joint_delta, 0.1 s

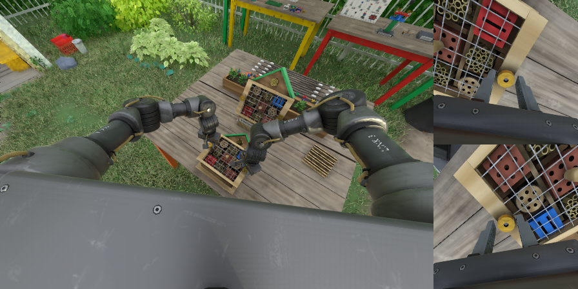R joints 74 11 -126 101 -54 -22 -127, 384 -115 117, 0 0 -100, 82 57 0, 38. L joints 61 9 -90 67 -74 -25 128, 505 96 119, 0 1 -100, 27 96 1, 38. Torso joints 910. Base. Camera 115 8 847, 48 6 -88, 12 -99 0

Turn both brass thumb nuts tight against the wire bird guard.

R500499500500500501498500 L499500501499500499504500 B500500500
